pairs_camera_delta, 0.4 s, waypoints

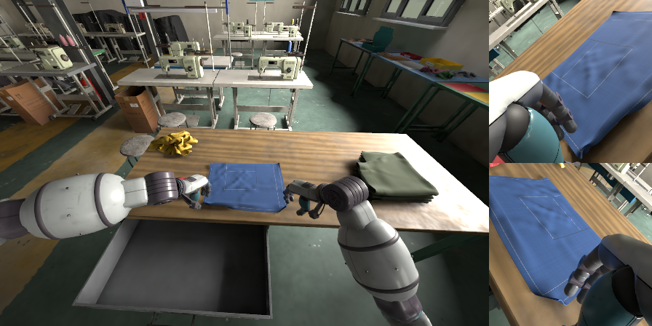R 205 175 674, 0 71 71, -45 -63 63, 42, tips 21 26 153, 30 89 154, 6 89 154. L -181 154 695, -1 70 71, -33 67 -66, 43, tips 22 -27 153, 30 -90 155, 6 -90 155. Base. Head 0 45. Camera 1471, 0 -71 -71

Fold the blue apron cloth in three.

R: position x=-26 y=-111 z=+91 rotation rx=-0.2 ry=+18.5 rz=+18.5 grip=+1 thumb thumb_x=+0 thumb_y=+0 thumb_z=-1 index index_x=-1 index_y=+0 index_z=+0 middle middle_x=+0 middle_y=+1 middle_z=+0 | L: position x=+19 y=-96 z=+77 rotation rx=+0.3 ry=-11.7 rz=-11.8 thumb thumb_x=+0 thumb_y=+0 thumb_z=+0 index index_x=+0 index_y=+0 index_z=+0 middle middle_x=+0 middle_y=-1 middle_z=+0 | base forward=+0 left=+0 turn_left=+0.0
